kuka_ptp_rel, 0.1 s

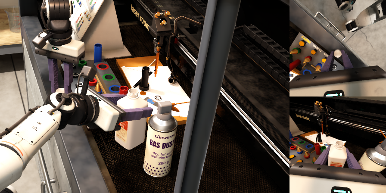R joints 81 33 -99 108 12 -31 -105, 569 63 106, 64 67 -37, 72 -69 0, 60. L joints 99 57 -105 130 -91 81 145, 344 215 27, 0 0 -100, -96 29 0, 31. Torso joints 284. Base. Camera 559 -793 726, 2 82 -57, 100 3 8

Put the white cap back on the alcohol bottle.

R: GRIP(48.0)
L: GRIP(20.2)
